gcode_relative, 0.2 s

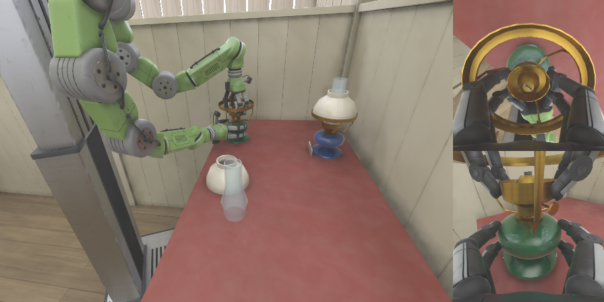R 467 162 863, 83 54 -17, 55 -84 0, 92, tips 18 -52 147, 18 56 147, -18 54 147, -18 -51 147. L 481 169 939, 0 0 -100, 33 -94 0, 57, tips 18 36 146, 18 -36 146, -18 -36 146, -18 35 146. Base. Camera 195 -755 1277, 21 85 -49, 96 -27 -5

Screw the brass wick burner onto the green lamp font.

T1 G91 G1 X0.0 Y0.0 Z0.0 A0.0 B0.0 C0.0 S77.4
T2 G91 G1 X0.0 Y0.0 Z0.0 A0.0 B0.0 C0.0 S61.2
T2 M100 (thumb) 0.1 19.7 3.8
T2 M100 (index) -1.0 -27.6 5.9
T2 M100 (middle) -1.0 -26.7 5.8
T2 M100 (ring) -1.0 25.4 6.1
